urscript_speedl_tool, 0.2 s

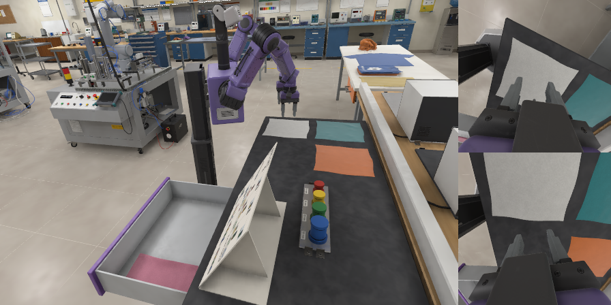R 284 563 1364, 0 100 0, 100 0 -5, 50. L 296 562 1564, 0 100 0, 100 0 -5, 50. Base. Camera 1502, -4 50 87, 100 7 0

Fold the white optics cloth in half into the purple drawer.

speedl(in_tool([0.020, -0.015, 0.097, 0.01, -0.01, 0.30]), a=5) # right
rq_move(119) # right
speedl(in_tool([0.019, 0.042, 0.096, 0.00, 0.00, 0.29]), a=5) # left
rq_move(119) # left
set_base([0.000, 0.000, 0.00])
